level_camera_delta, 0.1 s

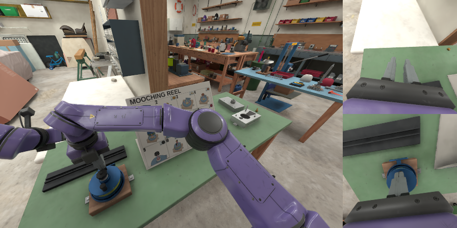R -252 384 227, -1 100 1, 86 1 52, 0. L -456 356 348, -19 64 74, 97 0 25, 24. Base. Camera 495, 0 58 81, 100 0 0

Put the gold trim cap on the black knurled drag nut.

R498502503500500501505 L498502502500500500500 B500500500
